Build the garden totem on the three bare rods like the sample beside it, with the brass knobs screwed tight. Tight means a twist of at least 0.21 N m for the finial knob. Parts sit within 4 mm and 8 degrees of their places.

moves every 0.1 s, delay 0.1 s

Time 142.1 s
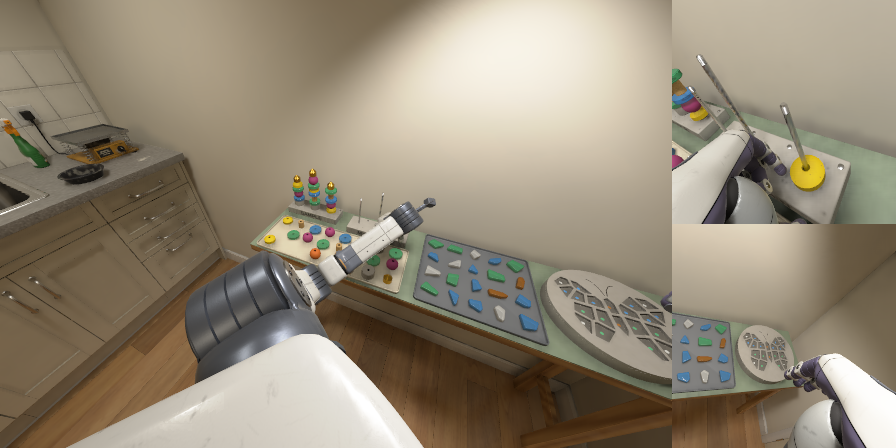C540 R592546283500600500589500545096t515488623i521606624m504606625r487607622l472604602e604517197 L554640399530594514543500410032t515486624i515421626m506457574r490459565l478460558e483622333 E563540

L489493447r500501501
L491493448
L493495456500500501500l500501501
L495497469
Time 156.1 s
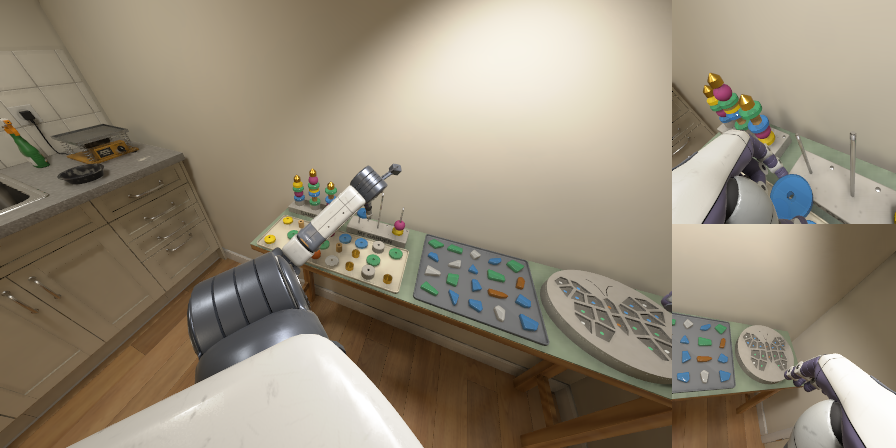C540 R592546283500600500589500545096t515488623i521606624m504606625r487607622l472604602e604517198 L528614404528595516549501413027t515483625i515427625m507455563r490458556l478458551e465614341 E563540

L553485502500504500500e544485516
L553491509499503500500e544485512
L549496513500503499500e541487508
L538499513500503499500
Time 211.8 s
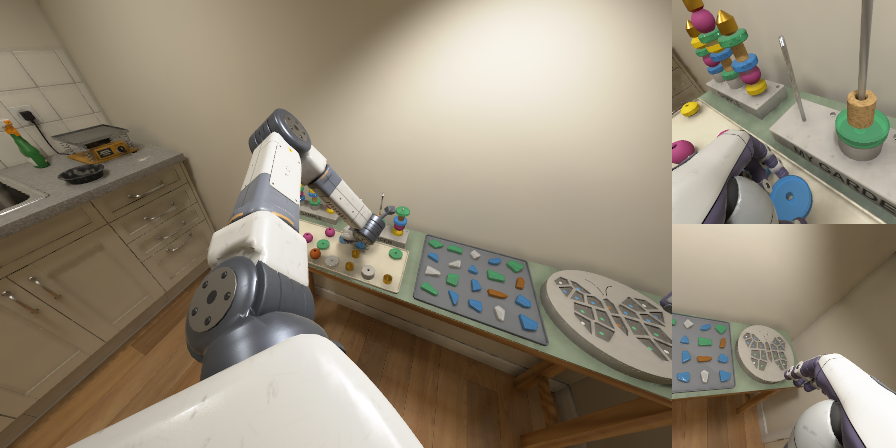C540 R592546283500600500589500545096t515488623i521606624m504606625r487607622l472604602e604517198 L525648400526595519558500419027t515485625i515428626m506457572r490460565l479461559e473541364 E563540

Lm500500497r500500497l501499497
Lt500492499i500508499m500500497r500500497
Lt500495499i500506499m500500497l500500498
Li500505499m500500497r500499498l500500498
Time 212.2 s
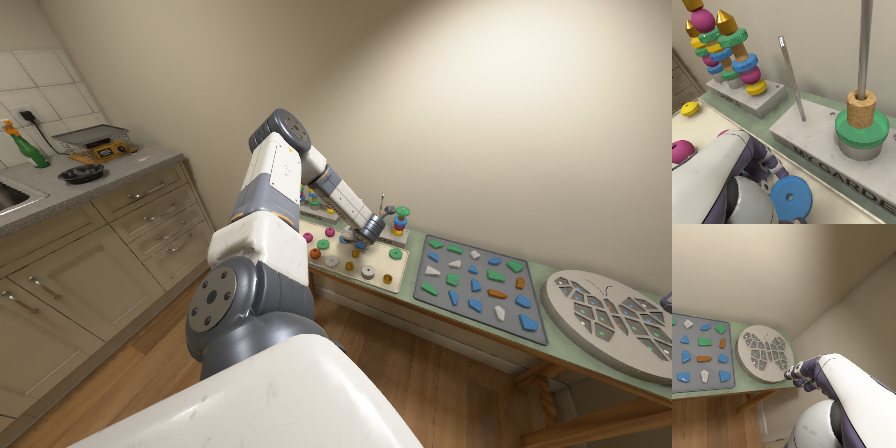C540 R592546283500600500589500545096t515488623i521606624m504606625r487607622l472604602e604517198 L525648400527595519558500419027t515485625i515428626m506457569r490460561l479460555e473541364 E563540

Li501505499m500499499
Ll500499500
hold
Lt501493500i501506499
Lt501492500i501507499
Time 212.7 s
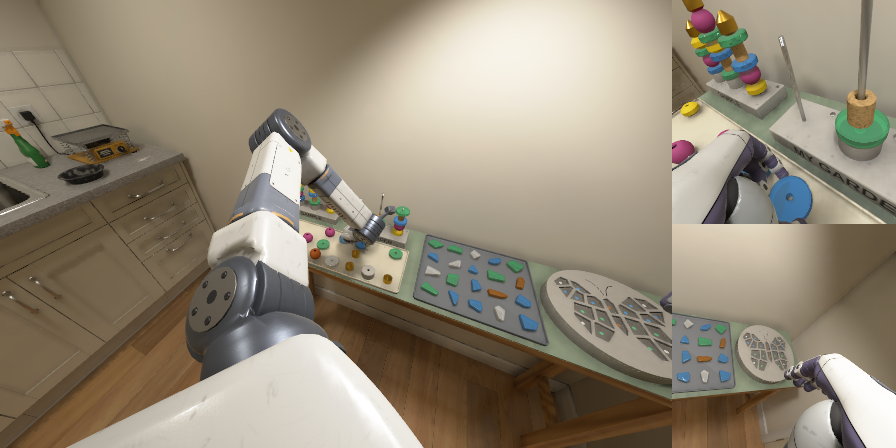C540 R592546283500600500589500545096t515488623i521606624m504606625r487607622l472604602e604517198 L525648400526595519558500419028t515485624i515428625m506456567r491459559l479459554e473541364 E563540

Lt501491500i501508499m500500499r499499499l500500499
Lt501490499i501509499m500500498
Lt500492499i500508499r500499498l500500498
Lt500495499i500505499r500500499l500500499
Lm500500501r500500501l501500500
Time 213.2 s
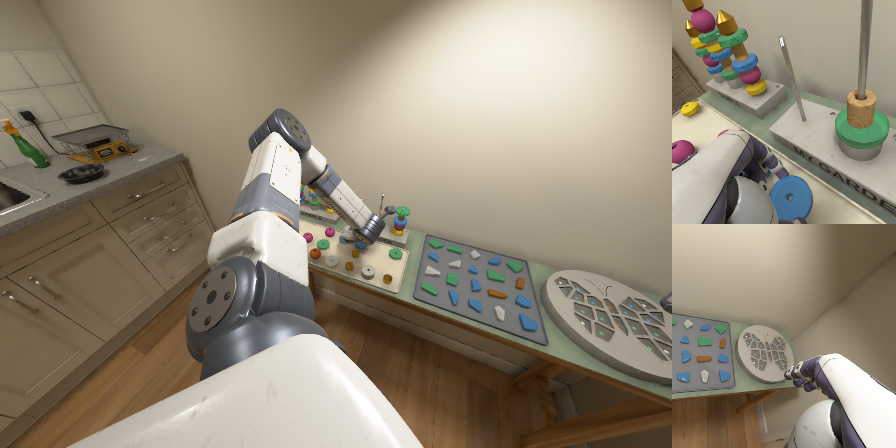C540 R592546283500600500589500545096t515488623i521606624m504606625r487607622l472604602e604517198 L525648400527595519558500419028t515485625i515428626m506456566r490458558l478459553e473541364 E563540

Ll501500501
Lm500500502l501500502
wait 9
L500493500
L501484500
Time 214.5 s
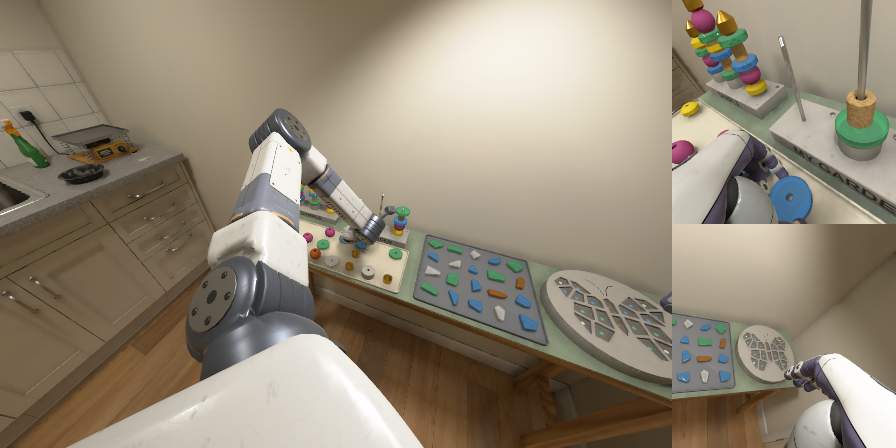C540 R592546283500600500589500545096t515488623i521606624m504606625r487607622l472604602e604517198 L525648400526595519558500419028t515485624i515428626m506456567r490458560l479459554e473541364 E563540

L502469502501501500500e482487495
L504456504501503500500t501493500i501506499r500501501
L507448506500504500500t501492500i501507499r500501500
L508445508500504500500t501491499i501508498m500500499r500500499l500500499
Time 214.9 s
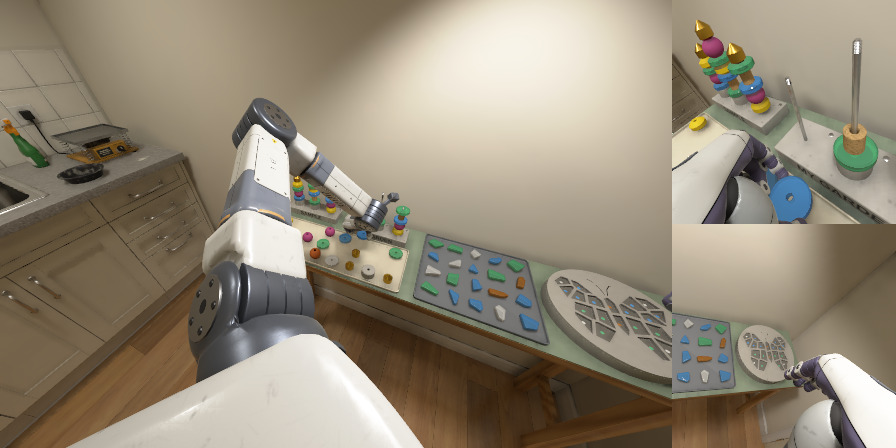C540 R592546283500600500589500545096t515488623i521606624m504606625r487607622l472604602e603517197 L526633401527594519556500417028t515485625i515428626m506456567r490459560l479459555e467536363 E563540

L508445509500505500500t500491499i501509499m500500498r500499498l500500498e482479490
L508446509500505500500t500490498i501510498m500500497r500499498e488477490
L511446511500505500500r500499498l500499498e493475490
L515450515500505500500m500499498r500499498
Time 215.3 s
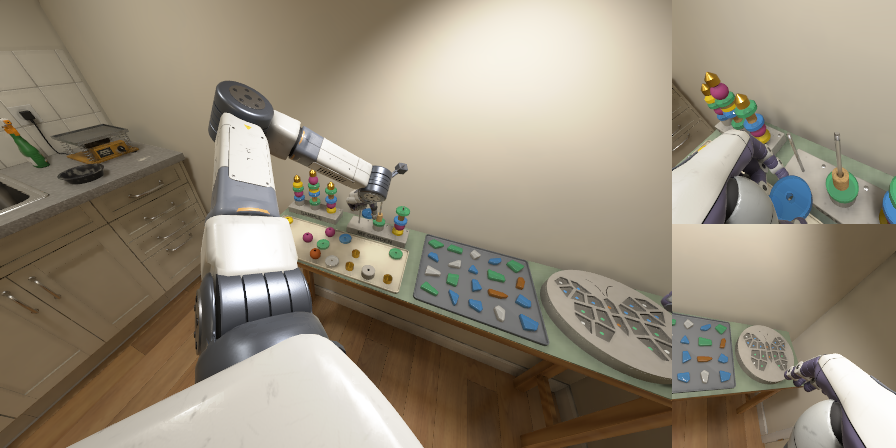C540 R592546283500600500589500545096t515488623i521606624m504606625r487607622l472604602e604517197 L530612404528595516551500414027t515484624i515428626m506456565r490458558l478459553e458529359 E563540

L523461523500505500500t501490499
L529475528500505500500
L526489525500504500500
L519496518501503500500
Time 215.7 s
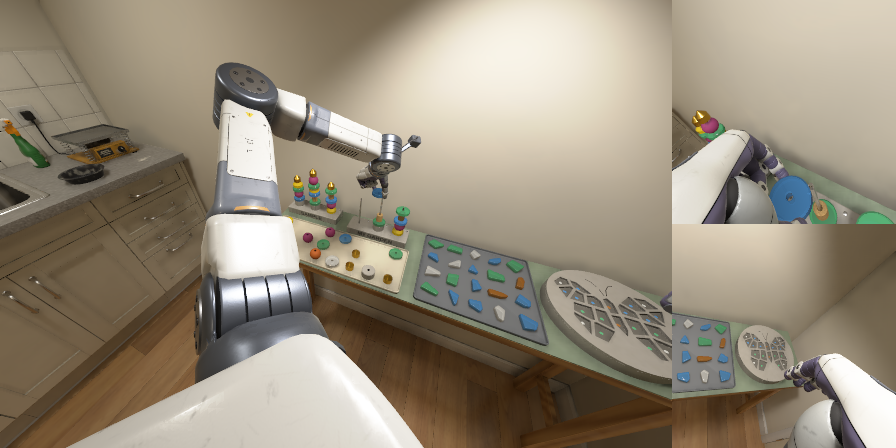C540 R592546283500600500589500545096t515488623i521606624m504606625r487607622l472604602e604517198 L539598413529595514545500410028t515485624i515429625m506455564r490457557l478458552e462523357 E563540

L509499509
hold
Lt500492499i501508498m500500499l500500499
Lt500494500i501505499m500500501l501500500
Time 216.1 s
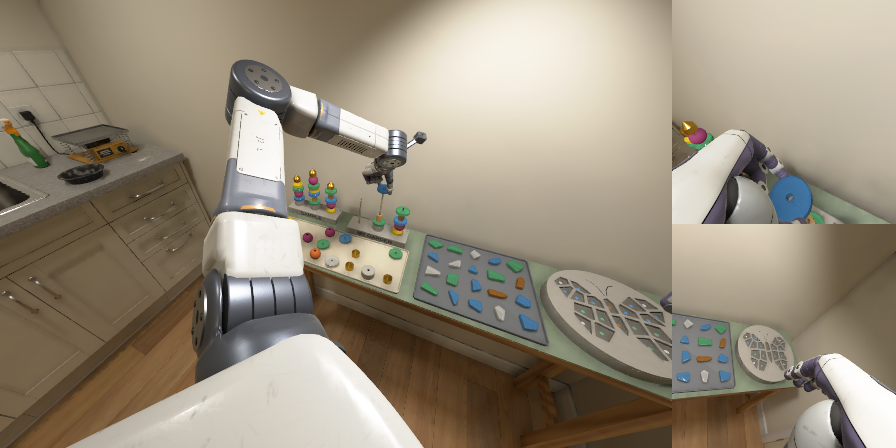C540 R592546283500600500589500545096t515488623i521606624m504606625r487607622l472604602e604517198 L543598416529595514543500410028t515485624i515429625m506455564r490457557l478458552e468522358 E563540

Lt500495500m500501502r500501502l501501502
L500502501t500494499m500501503
L499504501t500492499i500506499
L499508501t500491499i500507499
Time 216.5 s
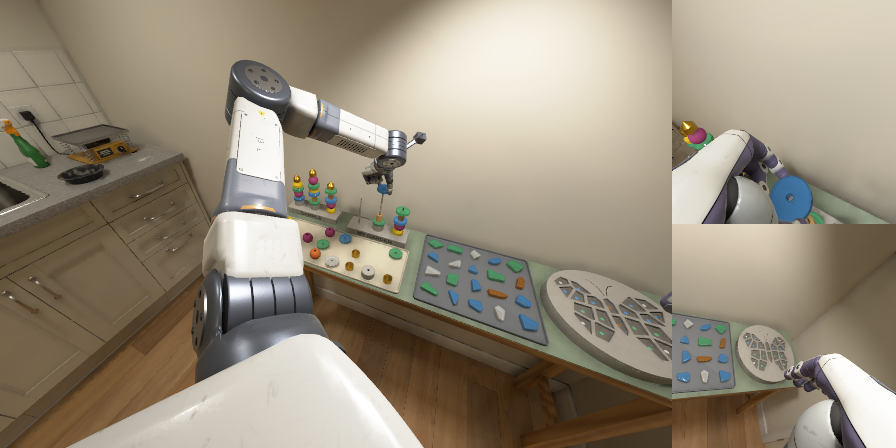C540 R592546283500600500589500545096t515488623i521606624m504606625r487607622l472604602e603517197 L543598416529595514543500410028t515485624i515428625m506456566r490458558l479459553e467522358 E563540

L500511501i501508499
L500513500t501490499i501509498m500500499r499500499l500500499
L500515500i502510498m500499498r499499498l500499498
L500521500t501493500i501507499l500499499
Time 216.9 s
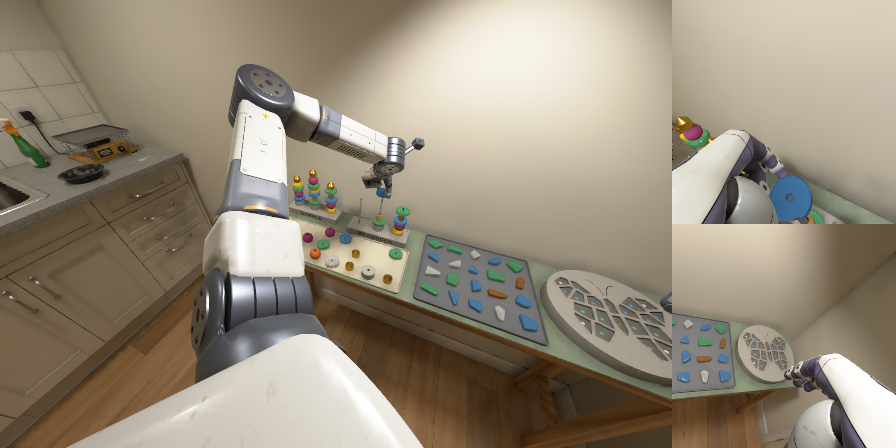C540 R592546283500600500589500545096t515488623i521606624m504606625r487607622l472604602e604517197 L543603417529594514543500410027t515485624i515428625m506456566r490458558l479459553e468524359 E563540

L500530500i501508499
L500536500t500491499e515509505
L500539500
L500533500t500494499i500505499m500501501r500501501l500501501
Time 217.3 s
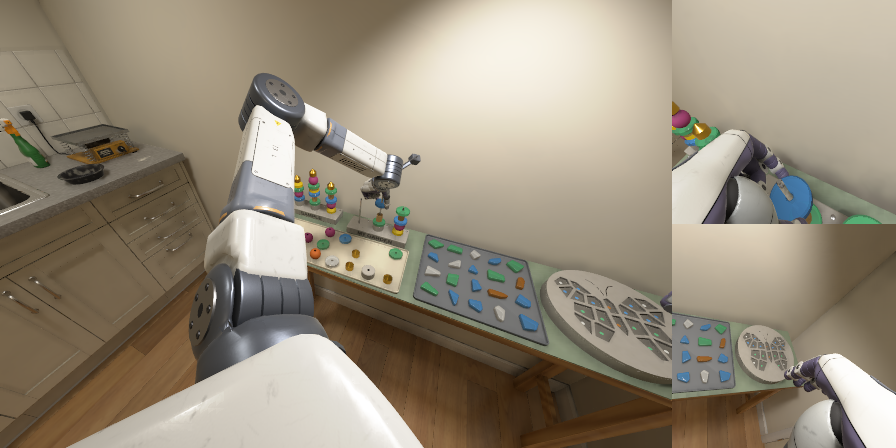C540 R592546283500600500589500545096t515488623i521606624m504606625r487607622l472604602e604517197 L543615417529594514543500410028t515485625i515428626m506455564r490457557l478458552e472527360 E563540

L500524500i500506499m500501502r500501502
L500513500
Lm500500502l501500501
Lr500500501l501500501
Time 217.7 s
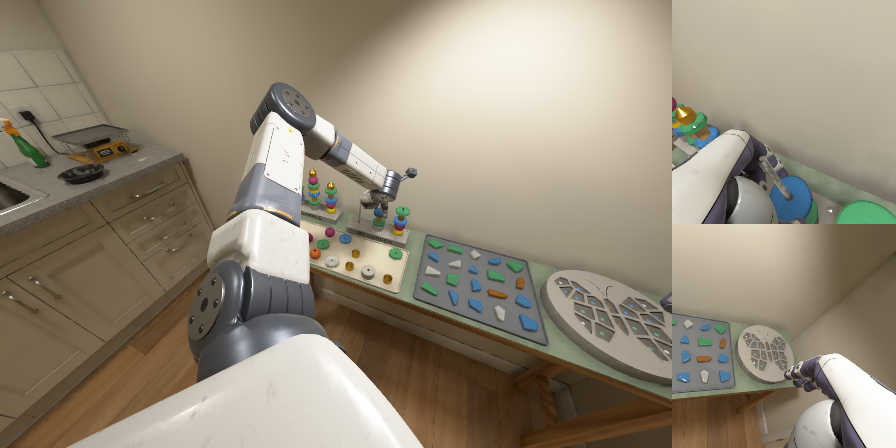C540 R592546283500600500589500545096t515488623i521606624m504606625r487607622l472604602e604517197 L543624417529594514543500410028t515485624i515428626m506456566r490458559l478459553e477530362 E563540

hold
hold
Lt500497500i500503500
Lt499500500i500501500
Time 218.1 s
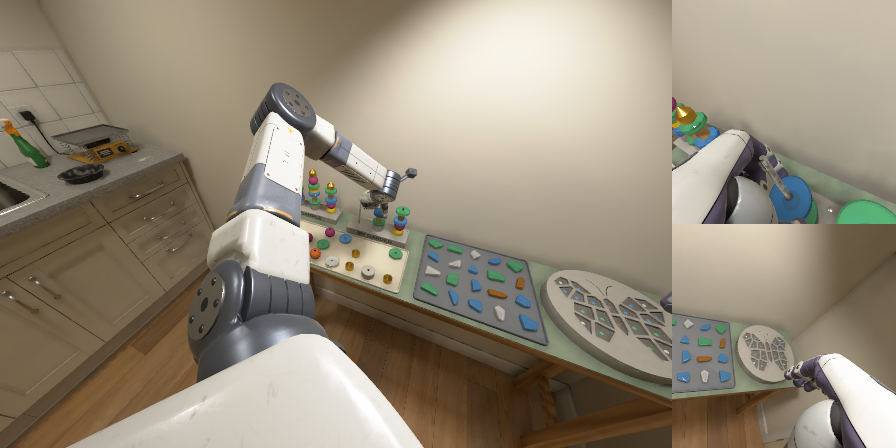C540 R592546283500600500589500545096t515488623i521606624m504606625r487607622l472604602e604517197 L543624417529594514543500410028t515485624i515428626m506456567r490458560l478459554e477531362 E563540

Lt500502500i500498500
Lt500504500i500496500
Lt500507500i500489500m500500502r500501501l500501501
Lt500504500i500491500m500501504r500500502l500501503
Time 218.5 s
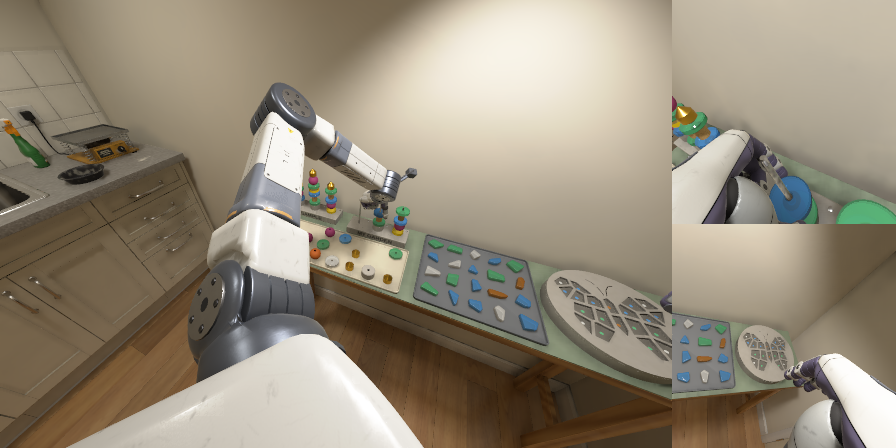C540 R592546283500600500589500545096t515488623i521606624m504606625r487607622l472604602e604517198 L543624417529594514543500410033t515488624i514424626m506456567r490458560l478459554e477530362 E563540

Lt501500500i501495500m500501505r500500502l501502503
Lm500500504r500500502l501501503
L496500498m500500503r500500502
L489499495t500499500r500500502l500500502
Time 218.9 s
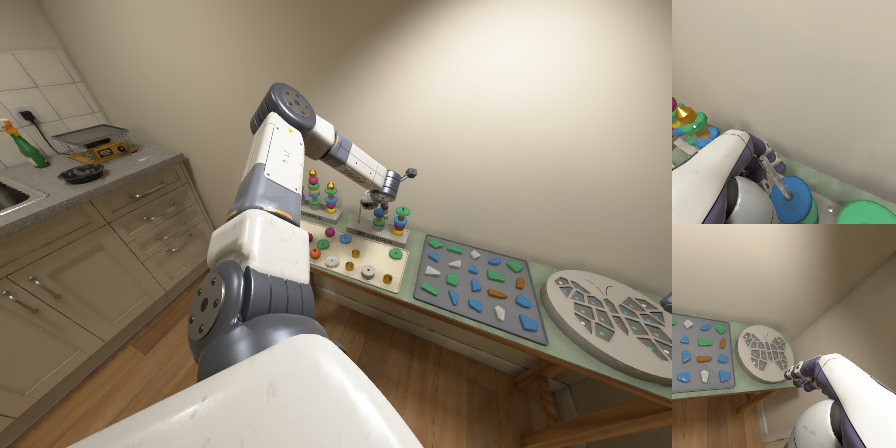C540 R592546283500600500589500545096t515488623i521606624m504606625r487607622l472604602e604517198 L543624417529594514543500410038t515490624i515417626m506457573r490459562l479461557e477530362 E563540

L478498490r500500502
L465497484e456505495
L456498483r500501501e451502491
L451501488500499500500r500501501e456497488
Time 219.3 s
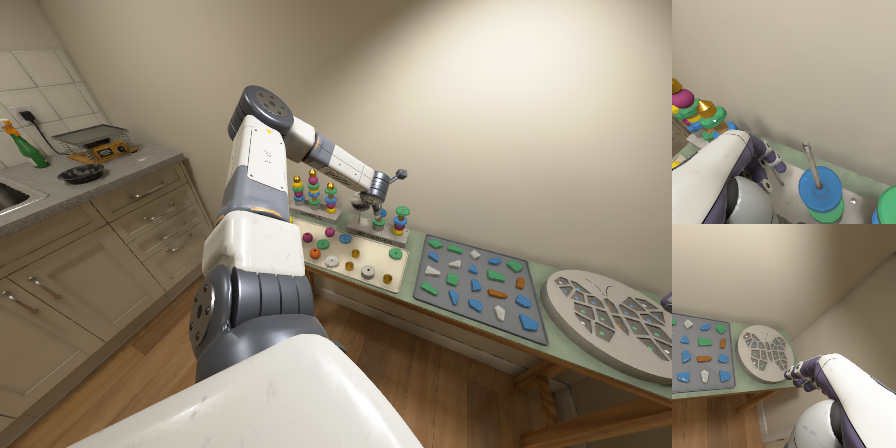C540 R592546283500600500589500545096t515488623i521606624m504606625r487607622l472604602e603517197 L532623412529594515543501410037t515489624i515417626m506457574r490459565l478461559e466531361 E563540

L449505497e469487487
L447508507499498500500r500500501e481481487
L446509515e488480488
L445510518500498501500e492484490
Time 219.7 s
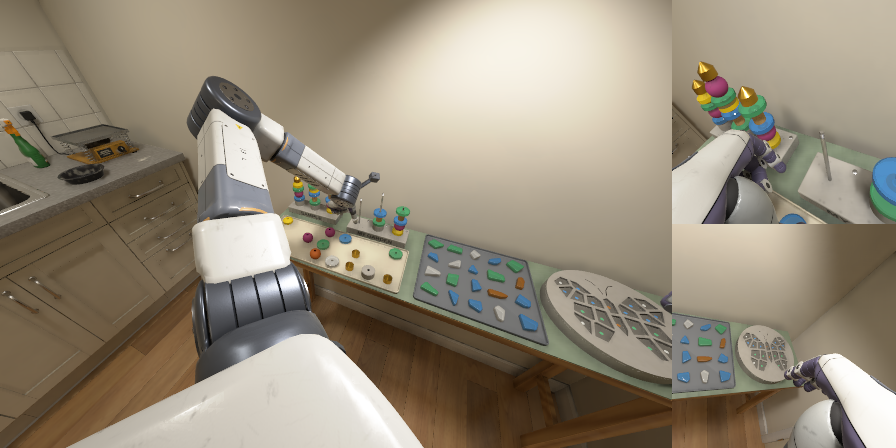C540 R592546283500600500589500545096t515488623i521606624m504606625r487607622l472604602e604517198 L512625412530594514544500410037t515489624i515417626m506457574r490460566l478461559e452527356 E563540

L445510518500498501500e493488492
L445510517500497501500e493492494
L446510518e493495495
L447510518500498500500e493499496
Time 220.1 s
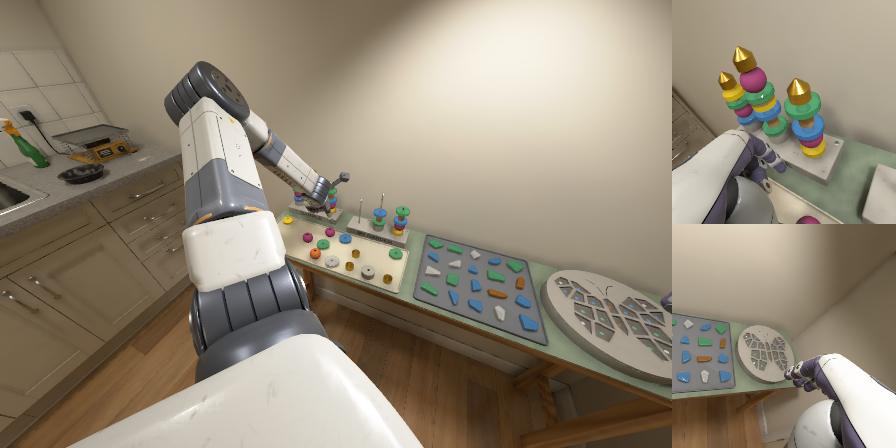C540 R592546283500600500589500545096t515488623i521606624m504606625r487607622l472604602e604517198 L490629420529595515547500412037t515489624i515417626m506457574r490460566l478461559e449522353 E563540

L447510518500498500500e492503497
L447509517500498500500
L447510517500498500500
L448510516500498500500e486513499
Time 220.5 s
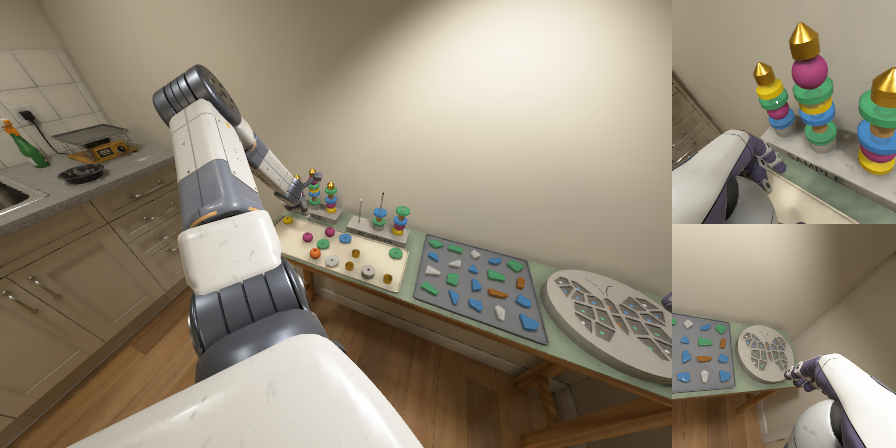C540 R592546283500600500589500545096t515488623i521606624m504606625r487607622l472604602e603517197 L469633427529595516549500413037t515489624i515417626m506457574r490460566l478461559e445523352 E563540

L454509514500498501500e484515498
L466506511e488512499
L480504507e495507500
L491501503e498503500
